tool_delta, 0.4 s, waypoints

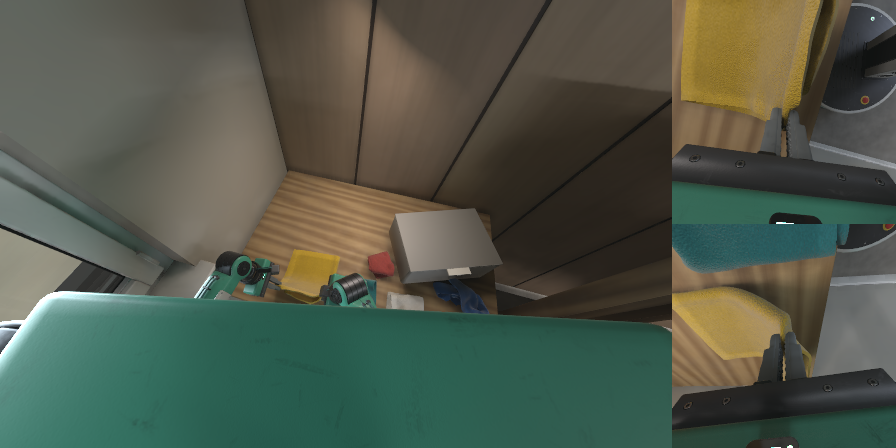R -35 780 194, -35 92 14, -19 8 -98, 4. L -207 780 233, 36 93 1, -19 9 -98, 7. Base. Head 3 58. Camera 1702, 0 85 53, 100 0 0

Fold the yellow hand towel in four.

R502529500486501506496 L499531501486499495499 B500500500 E499500
